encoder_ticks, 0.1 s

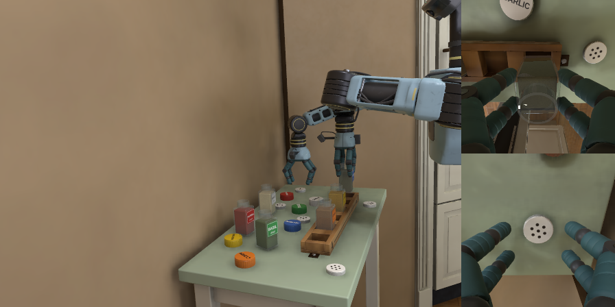R joints 93 39 -111 68 100 -72 27, 575 -279 45, 0 0 -100, 100 0 0, 56, tips 19 -36 131, 19 36 131, -19 36 131, -19 -36 131. L joints 100 -15 -103 73 -76 78 -4, 378 -160 115, 0 0 -100, 0 -100 0, 40, tips 19 27 130, 19 -29 131, -19 -28 131, -19 28 131. Torso joints 707. Base. Camera 135 1168 420, 45 -88 -17, -90 -44 -7
3101,2490,781,2823,3182,1225,2361,56,19,-36,131,19,36,131,-19,36,131,-19,-36,131,3184,1875,877,2880,1180,2938,2002,40,19,27,130,19,-29,131,-19,-28,131,-19,28,131,707,0,0,2048

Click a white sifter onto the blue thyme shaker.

3087,2482,781,2812,3178,1236,2359,46,19,-31,131,19,31,131,-19,31,131,-19,-31,131,3175,1872,869,2874,1175,2930,2000,25,19,11,127,19,-4,123,-19,-3,123,-19,4,123,707,0,0,2048
